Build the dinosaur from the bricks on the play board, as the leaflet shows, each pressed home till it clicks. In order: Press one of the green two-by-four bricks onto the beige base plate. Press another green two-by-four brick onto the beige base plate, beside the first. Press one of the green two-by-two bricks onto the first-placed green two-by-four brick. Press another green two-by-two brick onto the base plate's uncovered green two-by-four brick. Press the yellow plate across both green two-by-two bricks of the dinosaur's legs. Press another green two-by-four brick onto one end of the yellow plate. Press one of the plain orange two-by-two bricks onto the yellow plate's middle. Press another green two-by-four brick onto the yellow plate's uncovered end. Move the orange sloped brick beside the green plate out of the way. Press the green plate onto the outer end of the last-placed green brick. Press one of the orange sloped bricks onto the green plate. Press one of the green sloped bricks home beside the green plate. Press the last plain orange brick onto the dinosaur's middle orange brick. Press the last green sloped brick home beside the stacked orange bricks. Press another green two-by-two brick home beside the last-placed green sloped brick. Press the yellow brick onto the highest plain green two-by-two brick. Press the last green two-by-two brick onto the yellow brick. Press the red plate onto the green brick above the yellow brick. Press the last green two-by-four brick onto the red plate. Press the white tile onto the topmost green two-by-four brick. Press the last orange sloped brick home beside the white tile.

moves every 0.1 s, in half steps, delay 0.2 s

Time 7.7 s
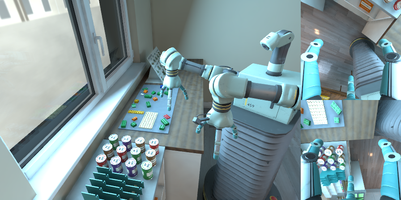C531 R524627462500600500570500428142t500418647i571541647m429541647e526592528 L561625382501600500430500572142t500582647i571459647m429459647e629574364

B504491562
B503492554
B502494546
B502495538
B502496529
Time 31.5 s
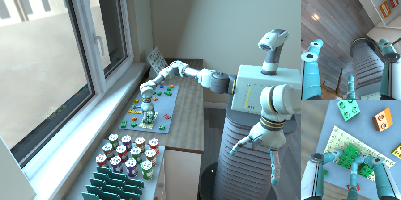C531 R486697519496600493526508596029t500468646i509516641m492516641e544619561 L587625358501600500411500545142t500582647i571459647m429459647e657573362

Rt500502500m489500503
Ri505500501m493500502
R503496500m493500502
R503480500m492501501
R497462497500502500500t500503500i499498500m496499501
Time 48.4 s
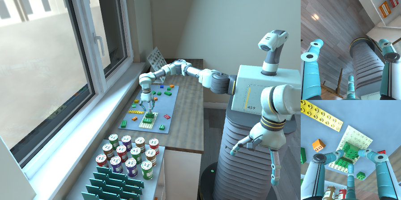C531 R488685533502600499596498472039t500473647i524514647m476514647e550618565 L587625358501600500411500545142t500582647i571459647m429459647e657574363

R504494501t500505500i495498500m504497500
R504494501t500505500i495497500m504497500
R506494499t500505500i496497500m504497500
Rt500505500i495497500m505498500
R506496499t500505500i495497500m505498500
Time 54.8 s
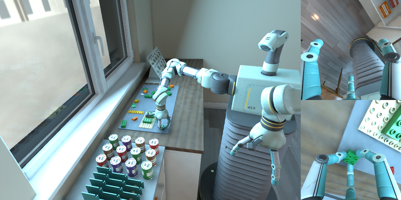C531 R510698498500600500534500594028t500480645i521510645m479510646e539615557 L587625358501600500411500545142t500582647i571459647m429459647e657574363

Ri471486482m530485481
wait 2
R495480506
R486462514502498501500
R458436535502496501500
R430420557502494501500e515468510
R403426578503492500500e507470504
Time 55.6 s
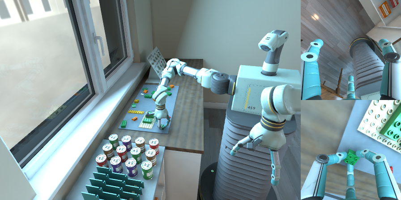C531 R509696498500600500534500594027t500481644i521510645m480510646e539614558 L587625358501600500411500545142t500582647i571459647m429459647e657574363

R389446588504490501500e494476492
R396474583e486488489
R414494567504492501500
R445512545
R471524526i470486481m530486481
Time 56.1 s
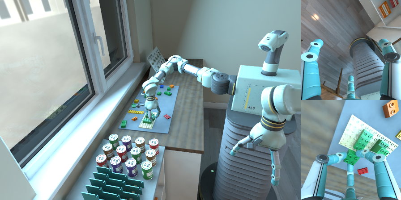C531 R492685511500600502529498596027t500481644i521510645m480510646e541609558 L587626358501600500411500545142t500582647i571459647m429459647e657574363

R490522512
hold
hold
hold
hold
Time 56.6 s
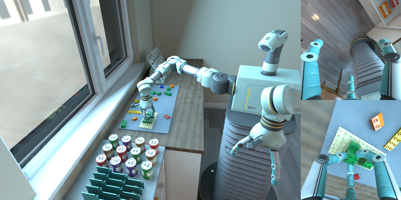C531 R485689517500600503527497596027t500481644i521510645m480510646e538609557 L587625358501600500411500545142t500582647i571459647m429459647e657574363

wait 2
R501500498
R501504498497500500500
R501508498i469487481m531487480
R503508500
R503510500
R503510500
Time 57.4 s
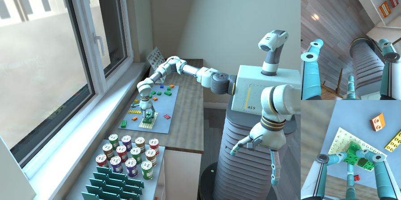C531 R485690516500600502527498596027t500481644i521511645m480510646e538610557 L587625358501600500411500545142t500582647i571459647m429459647e657574363

R503512500
R502512501
R502516501
R502518501
R502518501
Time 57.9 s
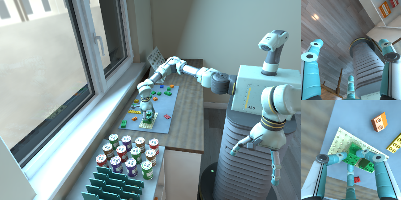C531 R485691516500600502527498596027t500482644i521511645m480511645e538610557 L587625358500600500411500545142t500582647i571459647m429459647e657574363

Rt500517491m531487481
hold
Rt500518490i471484482m529484482
hold
hold
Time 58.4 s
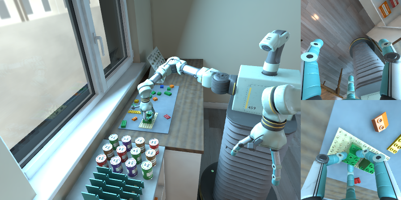C531 R485692516500600502527498596027t500482644i521511645m480511645e538611556 L587625358500600500411500545142t500582647i571459647m429459647e657574363

R503504503t500509496i484492493m516493493
R503496503t500499500i500501500m501501500
R503494503t500498500i501501500m499502500
R503492503t500499500i500501500m500501500
R503492503t500499500i501501500m500501500
Rt500497500i502502500m499502500
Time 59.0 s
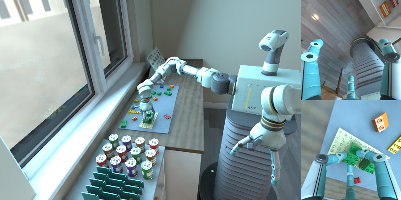C531 R485692516500600502527498596030t500480644i522511645m478510645e538611556 L587626358501600500411500545142t500582647i571459647m429459647e657574363

R504492501500500500500t500496500i503503500m498503500
Rm498503500
R503496500t500498500i501501500m499501500
R503494500t500496502i501501501m499501501
R503484500t500495502i501501501m498501501
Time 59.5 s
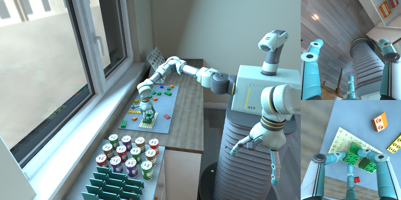C531 R485692516500600502527498596037t500476644i525513645m476513645e538610557 L587625358501600500411500545142t500582647i571459647m429459647e657574363

R502470501t500495502e500500500
R502458501i500501500m499501500
R502456501t500498501m499501501
R503464500
R504478501
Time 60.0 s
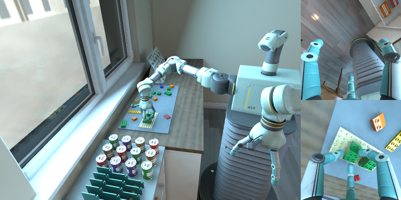C531 R485689516500600502527498596044t500470646i526515646m474514646e538610557 L587625358501600500411500545142t500582647i571459647m429459647e657574363

hold
hold
hold
Ri501501501
Rt500492503i507504503m494504502
Rt500476505i521512505m480512504
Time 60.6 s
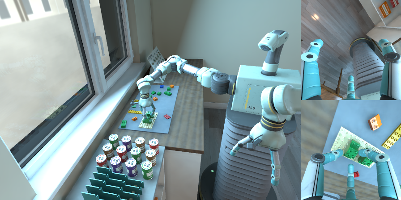C531 R485685516500600502527498596046t500469647i526515646m473515647e539608557 L587625358501600500411500545142t500582647i571459647m429459647e657574363

Rt500460502i534520502m468519502
Rt500460497i536521497m466520498
Rt500476496i525514495m475515495
Rt500487496m486508496
Rt500494498
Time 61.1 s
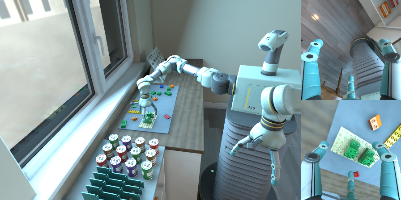C531 R485685516500600502527498596131t500425649i564537649m438536650e539608557 L587625358501600500411500545142t500582647i571459647m429459647e657574363

hold
Rt500499500
Rt500507500i496498500m503498500
Rt500514500i490494500m510494500
Ri490494500m510494500
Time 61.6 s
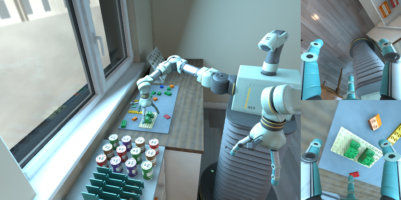C531 R485685516500600502527498596142t500417647i571541647m429541647e539608557 L587625358501600500411500545142t500582647i571459647m429459647e657574363

Rt500509500i491495500m509495500
Rt500506500i491495500m509495500
Rt500505500i491495500m509495500
Rt500505500i491495500m509495500
Rt500507500i491495500m509495500
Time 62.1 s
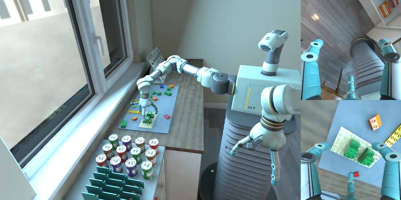C531 R485685516500600502527498596113t500434647i555532647m445532647e539608557 L587625358501600500411500545142t500582647i571459647m429459647e657574363

Rt500508500i490495500m509494500
Rt500508500i490494500m510494500
Rt500508500i490494496m510494497
Rt500508500i490494492m510494492
Rt500508500i492495491m510494489
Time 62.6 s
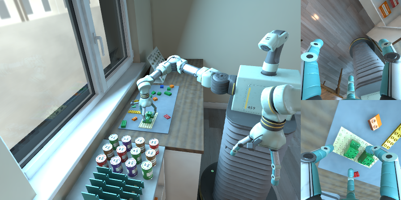C531 R485685516500600502527498596084t500445647i541524647m459524647e539608557 L587625358501600500411500545142t500582647i571459647m429459647e657574363

Rt500511495m504498494
Rt500512491i497498495m503499495
Rt500510491i500500499m500501500
Rt500507499i493496496m508496496
Rt500498502i500500499m500499499
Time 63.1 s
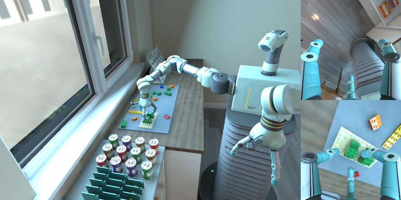C531 R485685516500600502527498596055t500462640i530517636m470517636e539608557 L587625358501600500411500545142t500582647i571459647m429459647e657574363

Rt500500498m499500499
Rt500504497i497498499m503498499
R502496501500502500500t500510495i489494495m511494495
R500488503500506500500t500500497i501501500m498501500
R498480506500514500500i505503502
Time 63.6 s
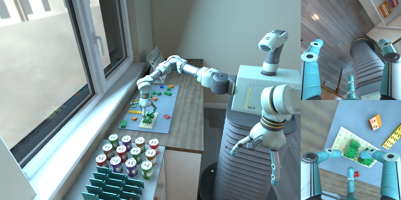C531 R485685516500600502527498596046t500467637i527515634m474515634e539608557 L587625358501600500411500545142t500582647i571459647m429459647e657574363

R497470510500524500500m493504503
R493464515500536500500
R492460519500546503500
R489460522500556503500
R486468527500566503500e502502501
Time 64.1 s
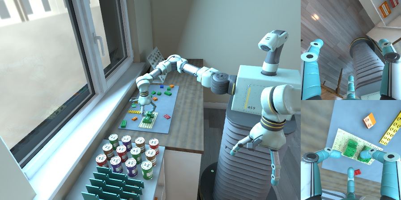C531 R484681518501600502539498592051t500466634i529517635m471517635e540607557 L587625358501600500411500545142t500582647i571459647m429459647e657574363

R484478529499574502500e496514499
R482488529499578502500
R482494532499580502500
R482496532502580501500
R482496532502580501500
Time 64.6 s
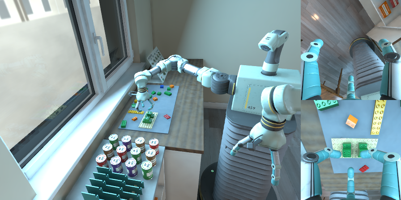C531 R481676523500600501575499566051t500466635i529517635m471517635e541608558 L587625358501600500411500545142t500582647i571459647m429459647e657574363

R483496530500580503500e491516495
R483496530499578502500e493522496
R483498530499578502500
R482498532499580502500
R483498530502580501500
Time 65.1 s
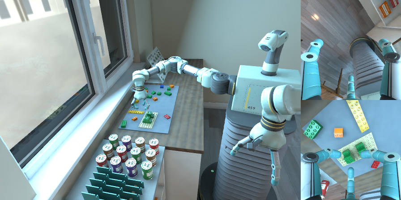C531 R477676528500600501598499520051t500466635i529517635m471517635e540610558 L587626358501600500411500545142t500582647i571459647m429459647e657574363

R482496532502580501500
R482496532502580501500
R482496532499580502500e488518493
R483496530499580502500e492520494
R483496530499580502500e492520494
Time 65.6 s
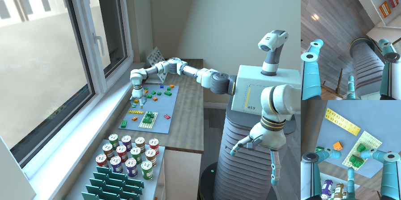C531 R473676534500600501595500469051t500466635i529517635m471517635e539612558 L587625358501600500411500545142t500582647i571459647m429459647e657574363

R483498533502580501500e489516491
R482498532500580500500
R482498532500580500500
R483496530499580502500
R483498530500580503500
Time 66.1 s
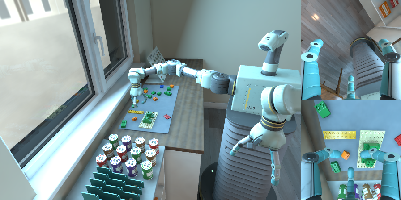C531 R469676540500600501567500426051t500466635i529517635m471517635e538615557 L587625358501600500411500545142t500582647i571459647m429459647e657574363

R483500530500578503500
R483506530500578500500e483518483
R483514530500576500500e481526482
R483524530500574500500
R484536529500570500500
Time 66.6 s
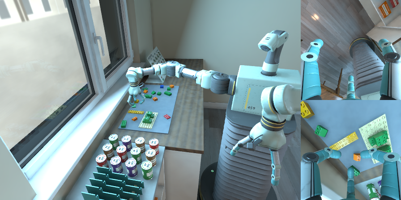C531 R465677545500600500522500402051t500466635i529517635m471517635e536617555 L587625358501600500411500545142t500582647i571459647m429459647e657574363

R488548524500558500500
R492556519500546500500
R496558512502532501500
R498552509502522501500
R499542504500514503500
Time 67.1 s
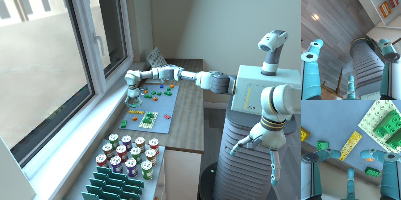C531 R462685550501600500482500402051t500466635i529517635m471517635e533622552 L587625358501600500411500545142t500582647i571459647m429459647e657574363

R500532503
hold
R503510503
R504502501500500500500
hold
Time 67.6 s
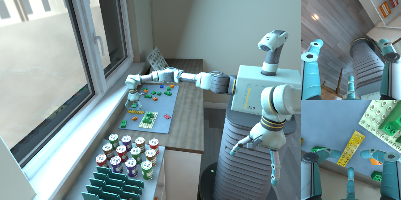C531 R462693551500600500474500404051t500466635i529517635m471517635e532627551 L587625358501600500411500545142t500582647i571459647m429459647e657574363

hold
R503496500
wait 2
R501510498500498500500
R501524496
R501538496
R501542496500498500500
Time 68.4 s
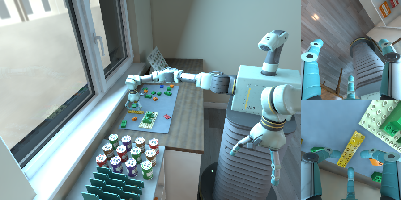C531 R462694550500600500474500403051t500466635i529517635m471517635e532627551 L587625358501600500411500545142t500582647i571459647m429459647e657574363

R501536498
R503526500t500503499i498499498m502499498
R503514500t500503498i498499499m502499499e495520491
R503506500t500505497i495497498m505497498e498514493
Rt500500501i499500500m501500500
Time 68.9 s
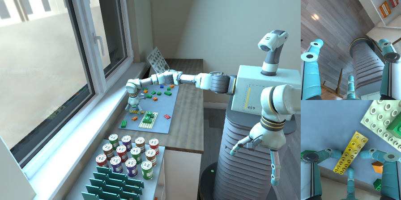C531 R461702550500600500475501403049t500468634i528516634m472516634e531630549 L587625358501600500411500545142t500582647i571459647m429459647e657574363

Rt500502500i496498497m504498497
Rt500499499i502501499m498501499
Rt500498501i500499500m501500500
Rt500499500i497498499m503498499
Rt500503500i493496498m507496498
Rt500500499i499500500m500499500
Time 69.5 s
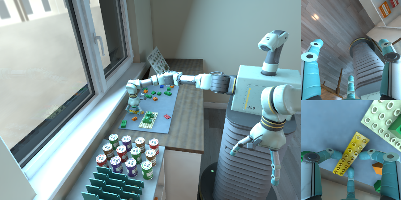C531 R461702550500600500475500403044t500469633i526515632m475515632e531632549 L587625358501600500411500545142t500582647i571459647m429459647e657574363

Rt500502499i499499500m501499500
Rt500503498i498498499m502498499
hold
Rt500503499i497498499m503498499
Rt500504499m503497499
Rt500505498i497497498m503497498
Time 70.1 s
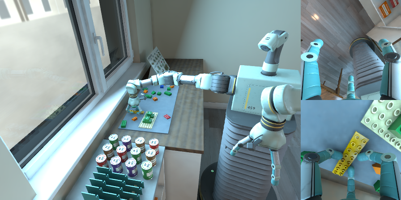C531 R461702550500600500475500403037t500470632i521513631m479513631e531632549 L587625358501600500411500545142t500582647i571459647m429459647e657574363

Ri497496498m503496498
hold
Rt500506498
R504494501t500505498i499496499m501496499
R508482496500494500500m500496499
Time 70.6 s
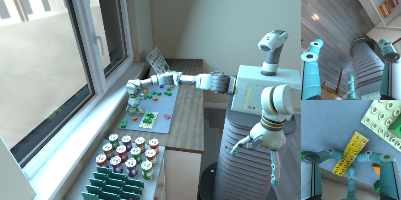C531 R461702550500600500475500403035t500470632i519513631m481513631e531632549 L587625358501600500411500545142t500582647i571459647m429459647e657574363

R515462491499482502500i500496499
R530426476499456502500t500504498i499498499m501498499
R547400458499430502500
R564398441500402500500e544442547
R577416431502384501500e550448546
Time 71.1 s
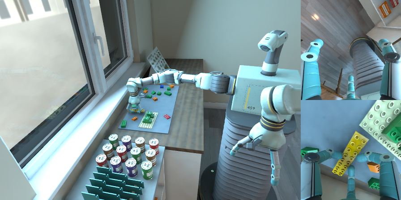C531 R463697548500600500486500401034t500470633i518512631m481512631e533630551 L587625358501600500411500545142t500582647i571459647m429459647e657574363

R584446426503372500500i500498500e548464539
R586472423503368500500m500498500
R586488423501366498500
R582494425501370498500e528474520
R572500437500388500500e520480514
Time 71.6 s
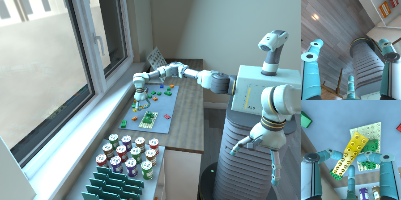C531 R477684535499600501558502419034t500470632i518513631m482513631e543621560 L587625358501600500411500545142t500582647i571459647m429459647e657574363

R557504449500412500500e514492509
R539516468498444499500t500503499i501498500
R522524482498468499500m499498500
R511522493
hold
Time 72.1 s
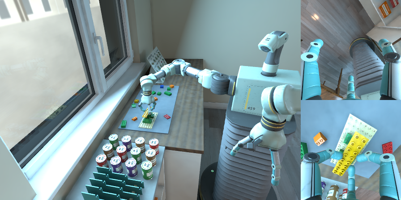C531 R488686525498600501595502469034t500470633i518513631m482513631e547617563 L587625358501600500411500545142t500582647i571459647m429459647e657574363

hold
R503500500
hold
hold
hold
R506498502503500505500
